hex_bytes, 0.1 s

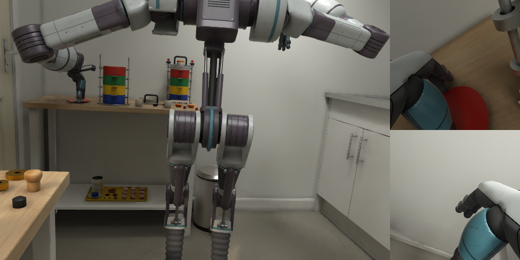R 493 -136 1834, 0 100 0, 0 0 100, 119, tips 21 -14 152, 30 130 154, 6 130 155. L -619 227 1750, -2 100 7, 24 7 -97, 119, tips 22 25 146, 29 -133 152, 5 -111 154. Base. Camera 1023, 1 20 98, 100 -7 0

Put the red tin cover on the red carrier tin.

8008008008008008000008008008008008008008008008007FE7FC7EC8008008000FA800800800800800800800800800800800800
